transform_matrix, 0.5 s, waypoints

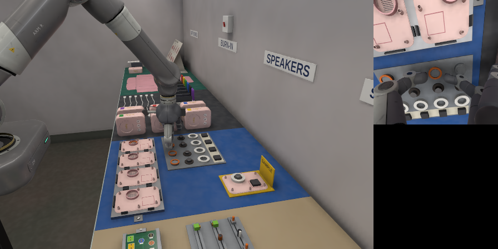R 564 238 825, -1 0 -100, 28 96 0, 34, tips 0 -30 158, 30 125 157, 0 27 160, -30 122 160. Base. Camera 419 -644 1307, 22 89 -41, 97 -25 -2
matrix: -0.961 0.275 -0.005 0.564 0.275 0.961 0.000 0.238 0.005 -0.002 -1.000 0.825; gripper: 0.034; thumb: 0.000 -0.030 0.158; index: 0.030 0.125 0.157; middle: 0.000 0.027 0.160; ring: -0.030 0.122 0.160
base: 0.000 0.000 0.000

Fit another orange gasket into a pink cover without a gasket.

matrix: -0.962 0.274 -0.004 0.564 0.274 0.962 0.000 0.238 0.004 -0.001 -1.000 0.815; gripper: 0.033; index: 0.030 0.124 0.157; middle: 0.000 0.028 0.160; ring: -0.030 0.125 0.156
base: 0.000 0.000 0.001
